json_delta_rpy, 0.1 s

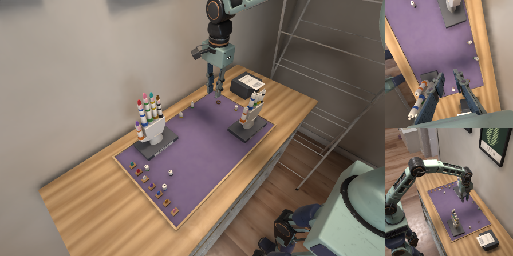R 584 -68 200, -1 0 -100, 100 -5 -1, 28. Base. Camera 219 416 658, 47 -47 -75, -71 -71 0

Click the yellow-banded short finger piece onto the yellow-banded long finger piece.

{"arm": {"position": {"x": 18.5, "y": 8.5, "z": -14.2}}}
